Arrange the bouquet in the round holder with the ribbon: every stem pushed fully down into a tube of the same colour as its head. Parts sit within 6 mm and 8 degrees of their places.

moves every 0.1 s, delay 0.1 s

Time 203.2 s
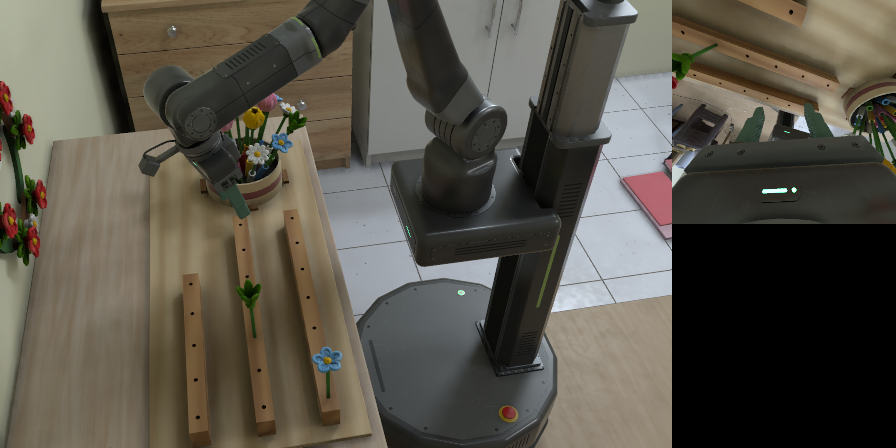C544 R460711472527596503449512585057e520614507

R527501455501512504500
R527501455500512504500
R527502455500512505500
R527502455501512505500
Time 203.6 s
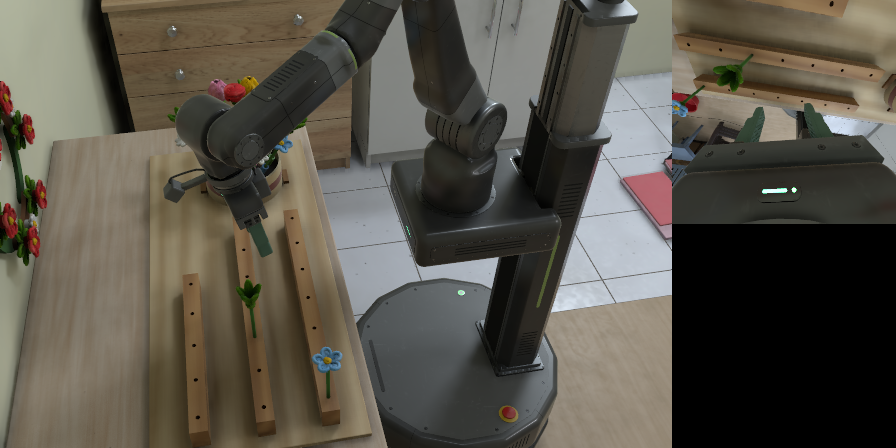C544 R472712453521598500465508593057e528613501

R527501455501512505500
R526502455501513505500
R526502455501513505500
R525503455501513505500
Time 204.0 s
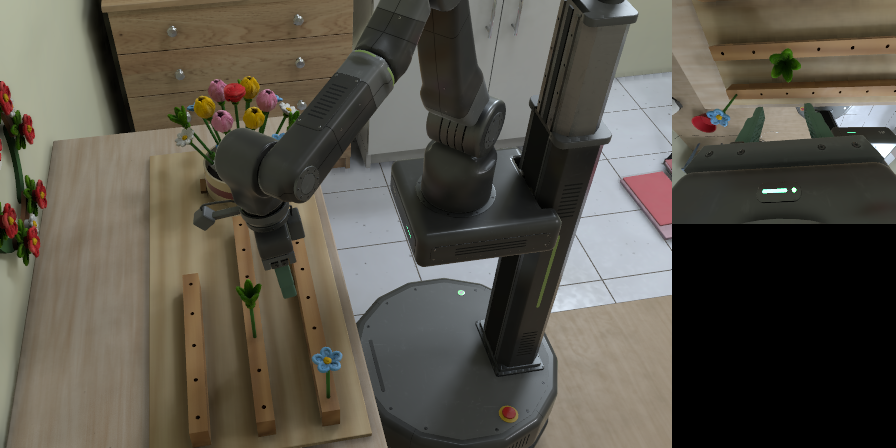C544 R483713433513599499483503598057e534614493

R525503455501514505500
R525504456501515505500
R522505459500515505500
R517506468500514505500
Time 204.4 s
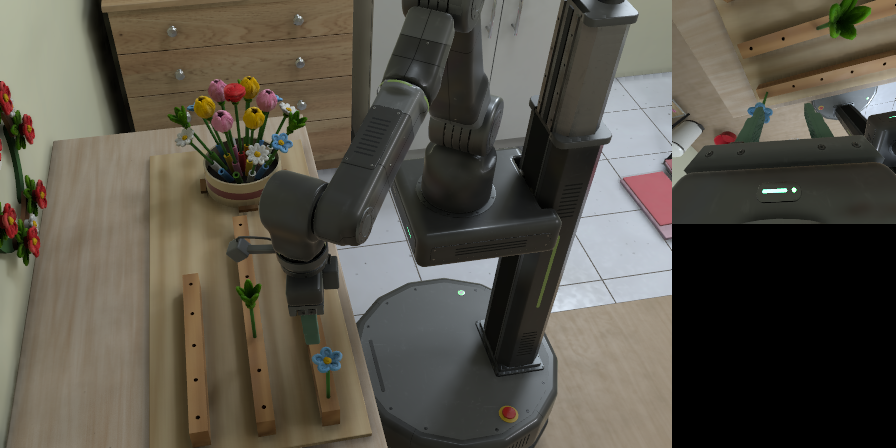C544 R493715413505600499504501600057e539618484

R512506478501511505500
R506506488501508503500
R502505496500505502500
hold
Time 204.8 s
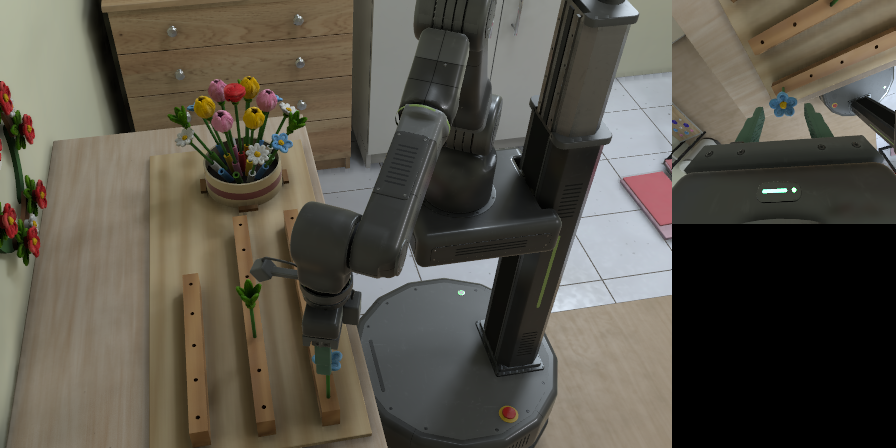C544 R497718406500600500517500599057e541621479

hold
hold
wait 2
R501508501
R501517501
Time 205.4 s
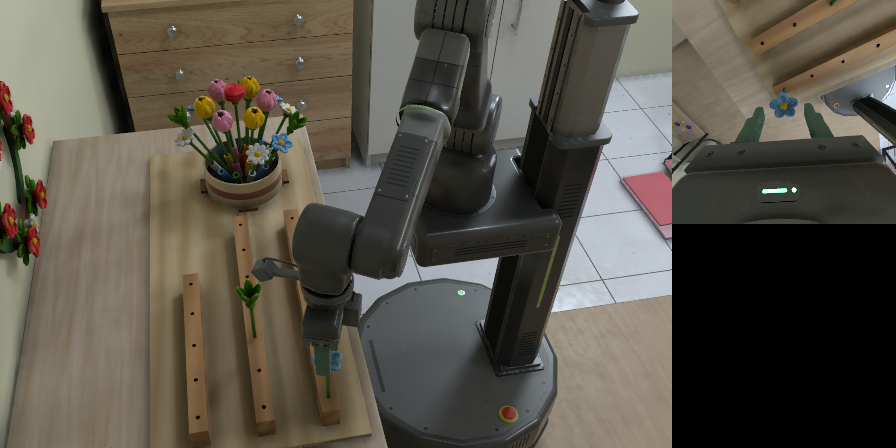C544 R497718407500600500517500599057e541621478

R500520501
R500516501
R500508501
hold
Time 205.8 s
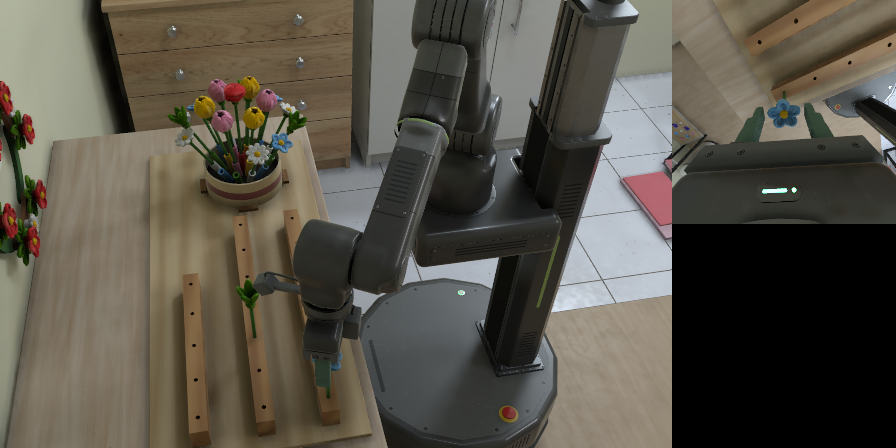C544 R497726407500600500517500599057e540623476

hold
R501499501500500500475
hold
hold
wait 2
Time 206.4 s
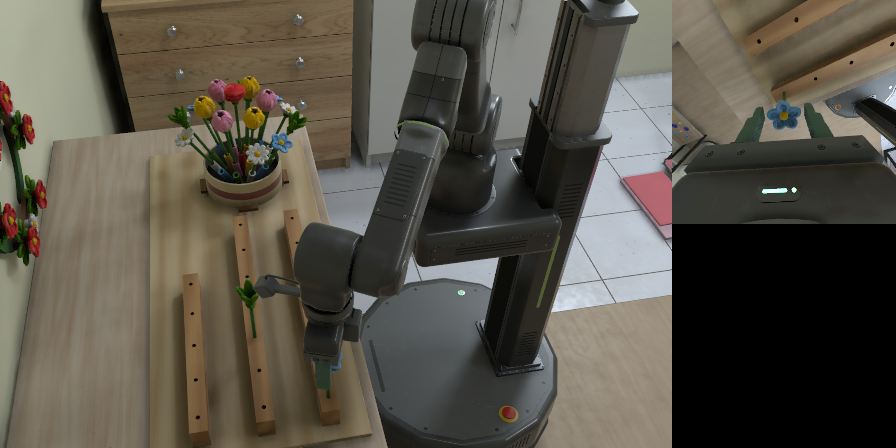C544 R497726406500600500517500599044e540623476

hold
hold
hold
hold
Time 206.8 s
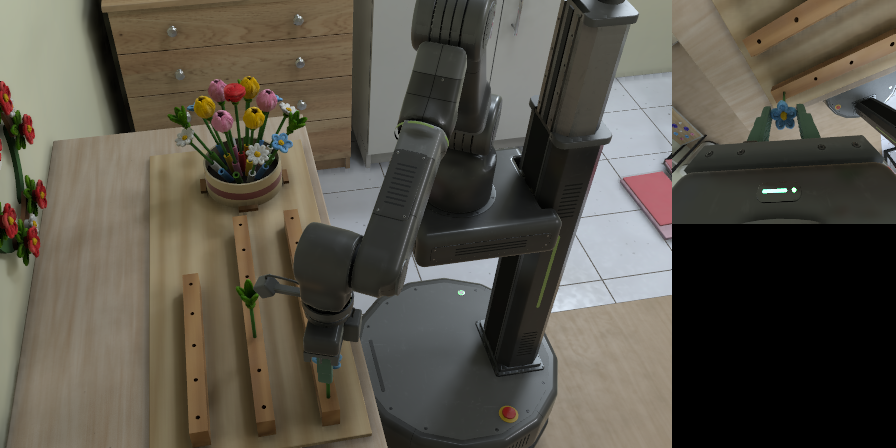C544 R497726406500600500517500599034e540623476

R500489501500500500497
R500478501
R500472502
R500472502
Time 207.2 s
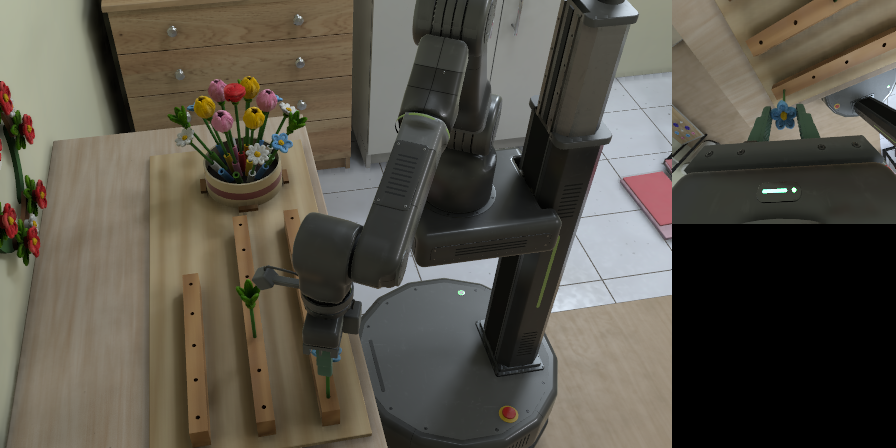C544 R497718407500600500517500599034e541621479

R498477505501500499500
R495483512503500498500
R488488524504500497500
R482490536505500497500
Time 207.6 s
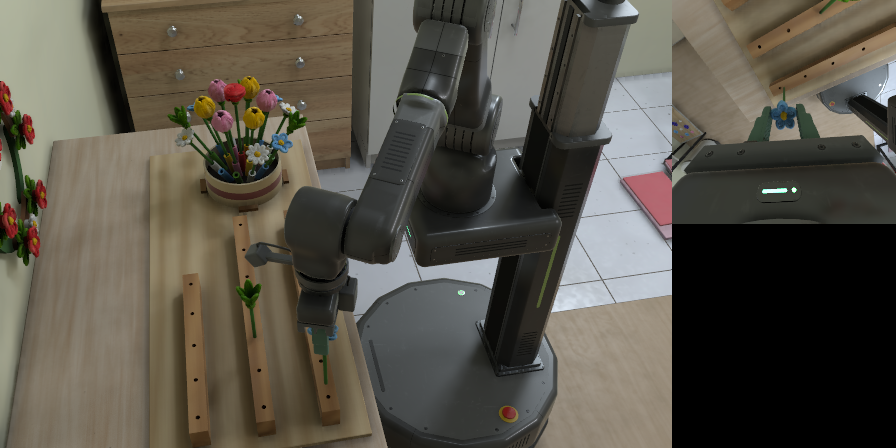C544 R494711412502600504517496598034e540619482

R477492545505500496500
R476494548505500496500
R475497548505500497500
R475497548505500497500
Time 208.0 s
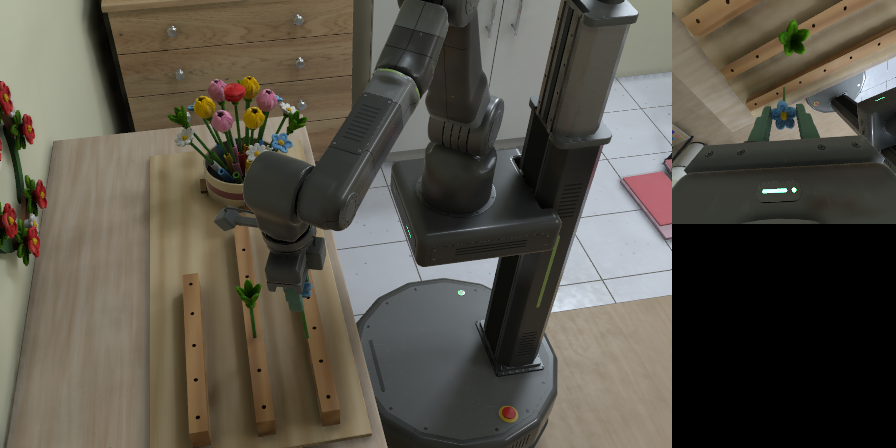C544 R483708431508599511517488598034e535615490

R475498549506500497500
R475499548506500497500
R475500548505500497500
R475500548505500497500
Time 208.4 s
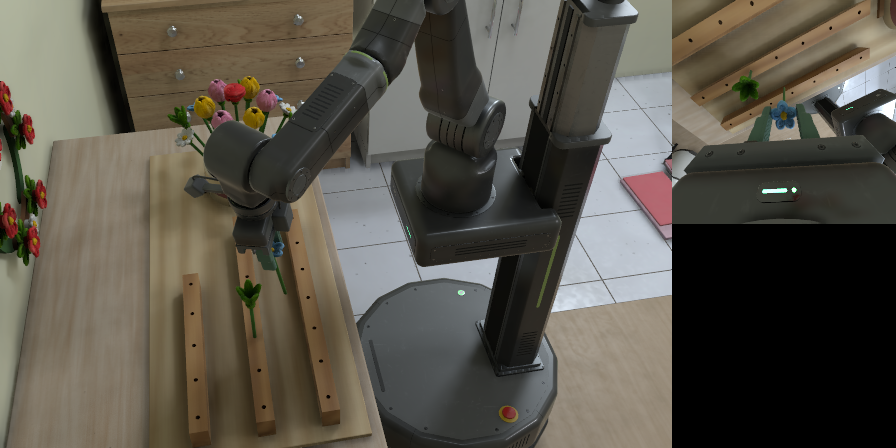C544 R472708451513598518516480597034e530614496

R475500548505500497500
R475501548505500497500
R475500548505500497500
R474500548505500497500
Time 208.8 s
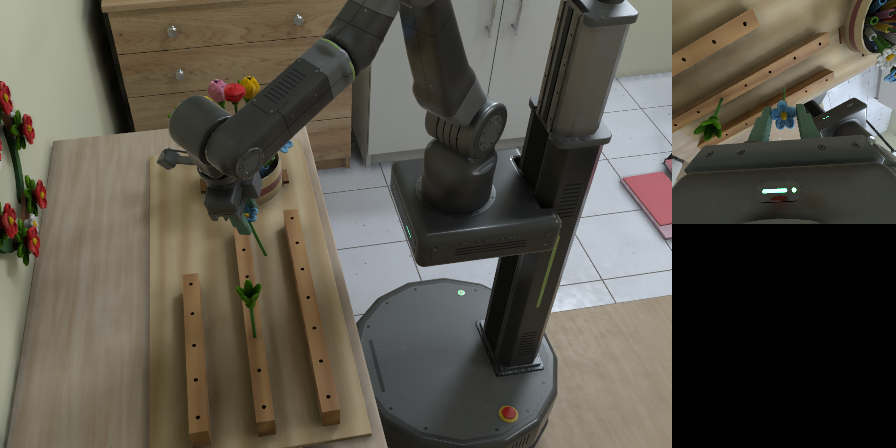C544 R461709472517595525515472595034e523615501

R474500547505500497500
R474500547505500497500
R474500547505500497500
R473499547506500498500
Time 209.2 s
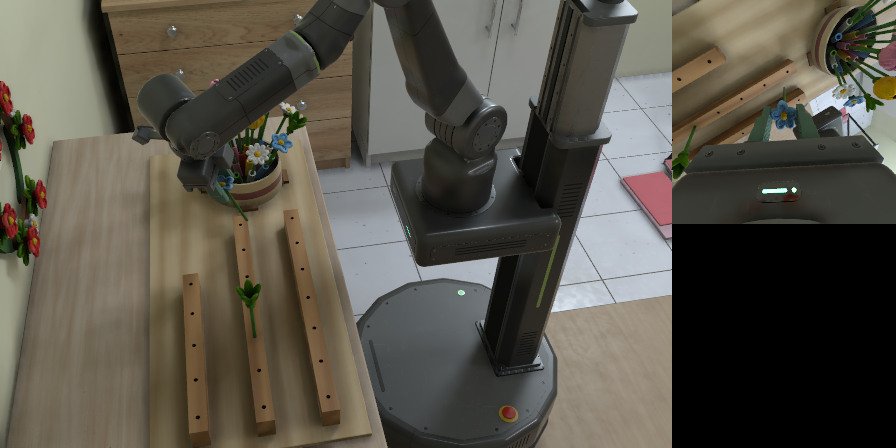C544 R449709492522592531513465593034e514617506

R474498547506500497500
R474497546505500497500
R476498543505500497500
R479498538505500497500
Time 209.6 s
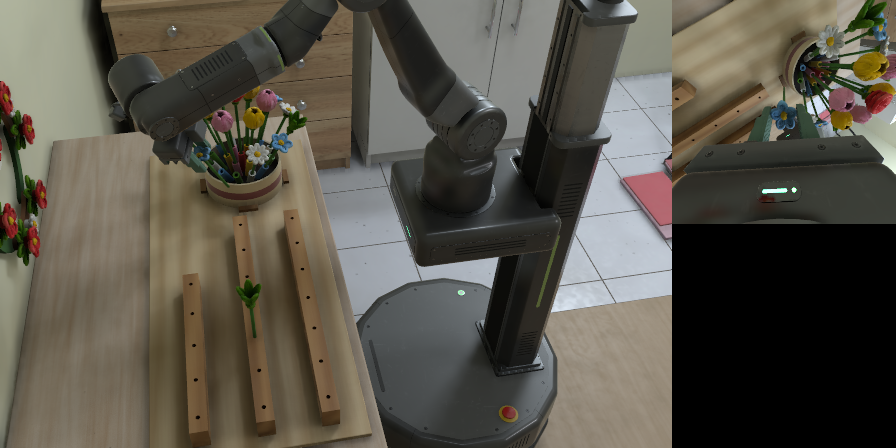C544 R438708511527589538512458590034e505621510

R486501528
R493503518
R498503509
hold
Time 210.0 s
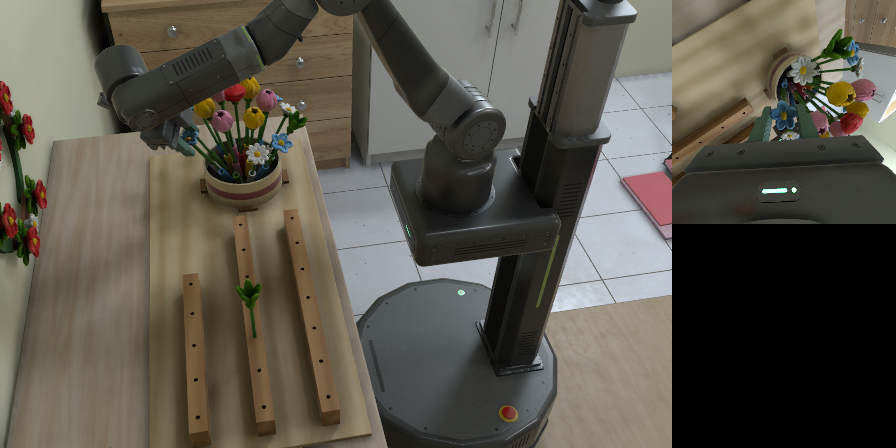C544 R433709520528587540511455589034e501624513

R501500500501499500500
R501499500
hold
hold
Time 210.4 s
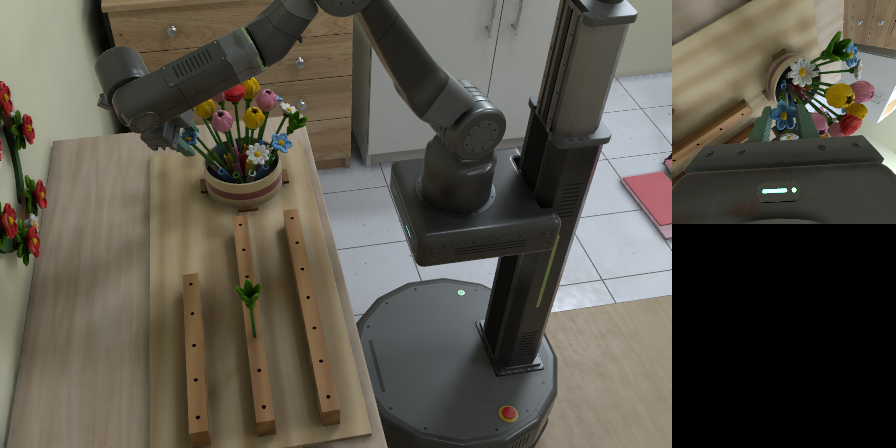C544 R433709520528587541510454588034e500624512

hold
hold
R501500499
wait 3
R502500502
R503502503
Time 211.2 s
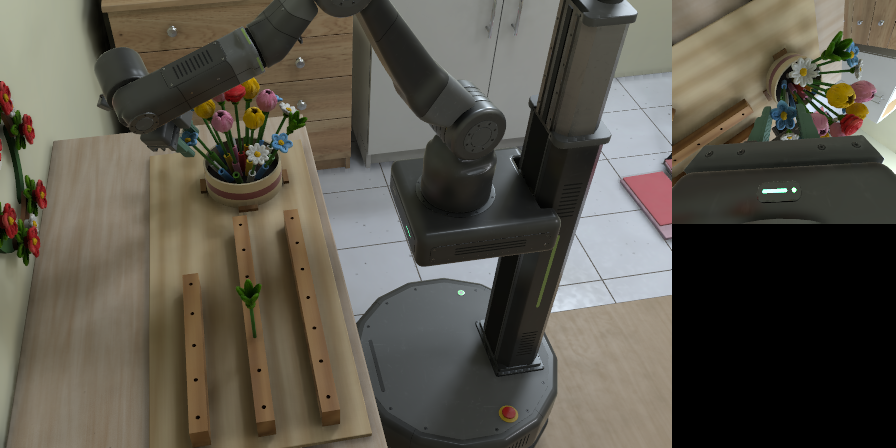C544 R433710520528587541510454588034e500624512

R503504503
R503506504
R503508505
R504509505
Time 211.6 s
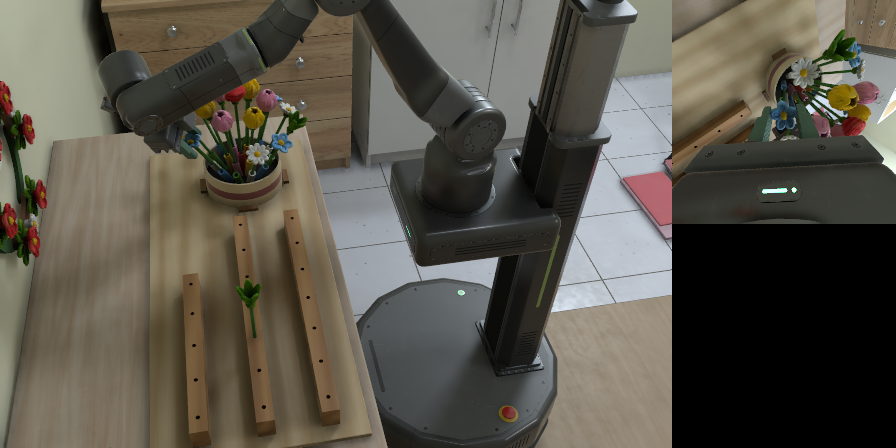C544 R434712521528587541510454588034e500624513

R505511506
R506513507
R506514508
R506513508
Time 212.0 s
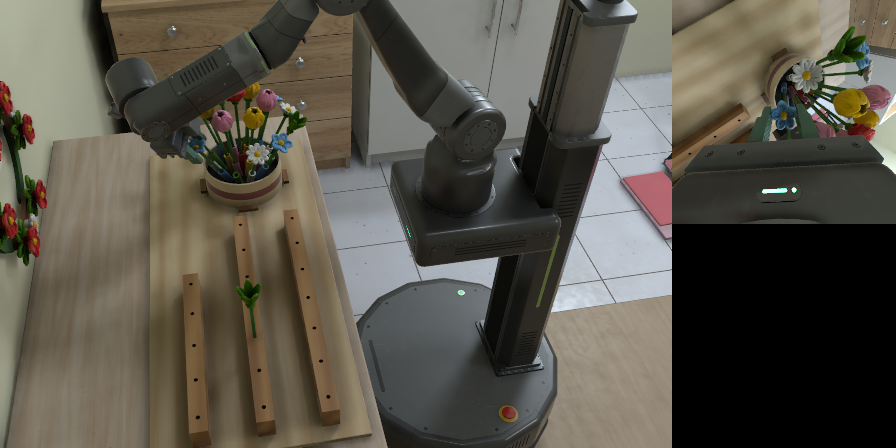C544 R436718523528587541510455589034e500624513

R505511506
R504508505
hold
R502502502500501500500
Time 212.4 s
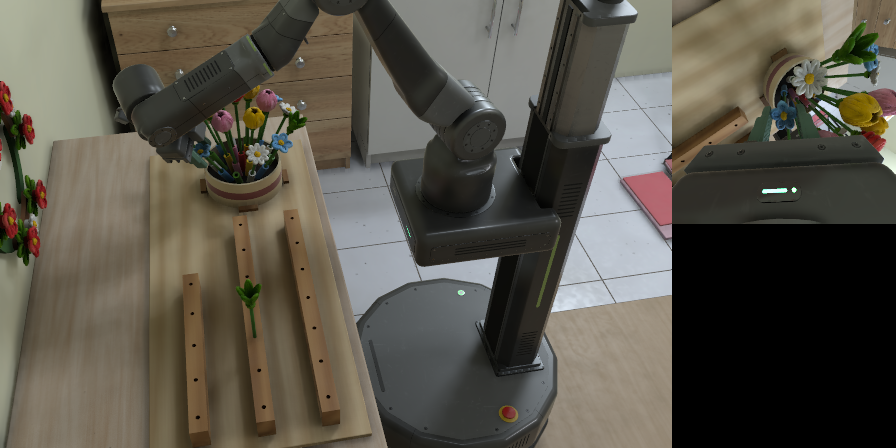C544 R437721525528587541510455589034e500624514

hold
hold
R501499501
hold
hold
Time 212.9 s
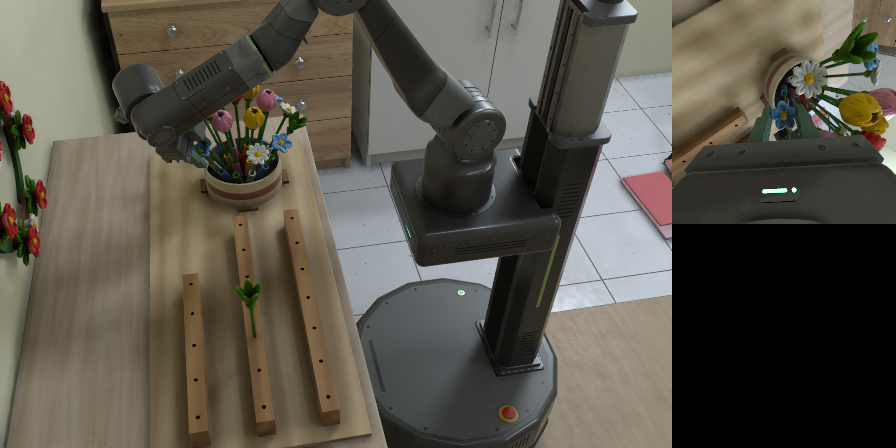C544 R437721525528587541511455589034e500624514

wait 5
R501499500500500500516
hold
hold
hold
hold
